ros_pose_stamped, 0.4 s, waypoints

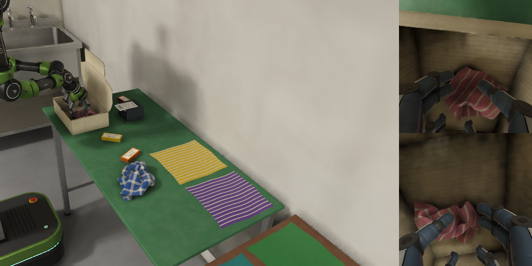R 444 -40 60, 0 11 -99, -100 7 1, 36, tips 0 -27 145, 12 26 146, -12 26 147. L 455 57 58, 0 -10 -100, 100 1 0, 36, tips 0 28 146, 12 -26 147, -12 -25 146. Base. Camera -137 -1827 1071, 54 66 -52, 80 -59 9
right_pose: {position: {x: 0.4443, y: -0.0400, z: 0.0602}, orientation: {x: -0.682, y: 0.729, z: 0.040, w: 0.037}}
right_gripper: {position: 0.0358}
right_thumb: {thumb_x: 0.0000, thumb_y: -0.0269, thumb_z: 0.1453}
right_index: {index_x: 0.0115, index_y: 0.0258, index_z: 0.1465}
right_middle: {middle_x: -0.0115, middle_y: 0.0262, middle_z: 0.1468}
left_pose: {position: {x: 0.4551, y: 0.0570, z: 0.0582}, orientation: {x: 0.704, y: 0.708, z: -0.035, w: 0.035}}
left_gripper: {position: 0.0363}
left_thumb: {thumb_x: 0.0000, thumb_y: 0.0276, thumb_z: 0.1457}
left_index: {index_x: 0.0115, index_y: -0.0261, index_z: 0.1468}
left_middle: {middle_x: -0.0115, middle_y: -0.0254, middle_z: 0.1463}
base: {forward: 0.0000, left: 0.0000, turn_left: 0.000}

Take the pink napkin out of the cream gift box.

right_pose: {position: {x: 0.4436, y: -0.0408, z: 0.0184}, orientation: {x: -0.685, y: 0.726, z: 0.035, w: 0.039}}
right_gripper: {position: 0.0354}
right_thumb: {thumb_x: 0.0000, thumb_y: -0.0267, thumb_z: 0.1452}
right_index: {index_x: 0.0115, index_y: 0.0256, index_z: 0.1464}
right_middle: {middle_x: -0.0115, middle_y: 0.0263, middle_z: 0.1467}
left_pose: {position: {x: 0.4546, y: 0.0546, z: 0.0187}, orientation: {x: 0.704, y: 0.708, z: -0.037, w: 0.038}}
left_gripper: {position: 0.0358}
left_thumb: {thumb_x: 0.0000, thumb_y: 0.0269, thumb_z: 0.1449}
left_index: {index_x: 0.0115, index_y: -0.0265, index_z: 0.1461}
left_middle: {middle_x: -0.0115, middle_y: -0.0265, middle_z: 0.1463}
base: {forward: 0.0001, left: 0.0001, turn_left: 0.000}
